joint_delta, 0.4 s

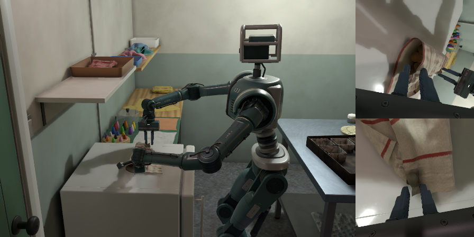R joints 80 12 -87 58 -94 82 131, 572 -47 48, -1 10 -99, 100 9 0, 21. L joints 50 46 -53 70 115 -61 17, 573 214 42, 24 -78 -58, 18 -55 82, 19. Torso joints 406. Base. Camera 203 1672 773, 12 -94 -32, -99 -12 0

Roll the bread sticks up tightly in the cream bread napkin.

R499506499513499500507501 L500500500500500500501500 B500500500
